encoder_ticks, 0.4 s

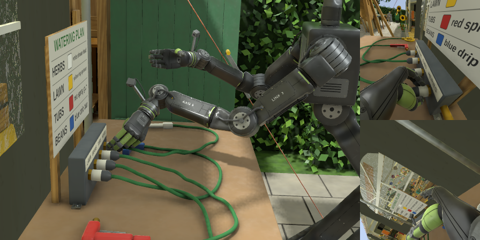R joints 36 26 -22 93 97 -35 46, 579 -67 311, -1 99 17, 100 1 -3, 96, tips 15 -12 123, 21 106 124, 4 106 125, -13 107 122, -28 104 102. L joints 46 8 -22 61 -31 -85 128, 679 313 78, 67 14 -73, 20 -98 0, 19, tips 6 -29 123, 24 -61 124, 7 -65 126, -10 -43 56, -22 -42 51. Torso joints 413. Camera 266 1732 600, 14 -95 -28, -99 -15 3
2459,2342,1802,3103,3156,1650,2575,96,15,-12,123,21,106,124,4,106,125,-13,107,122,-28,104,102,2568,2134,1798,2743,1699,1078,3504,19,6,-29,123,24,-61,124,7,-65,126,-10,-43,56,-22,-42,51,413

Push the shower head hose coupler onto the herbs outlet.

2457,2344,1802,3107,3155,1651,2577,96,15,-12,123,21,106,124,4,106,125,-13,107,122,-28,104,102,2543,2145,1793,2789,1702,1066,3500,4,18,-65,108,21,-45,118,5,-46,117,-11,-43,56,-21,-41,51,413
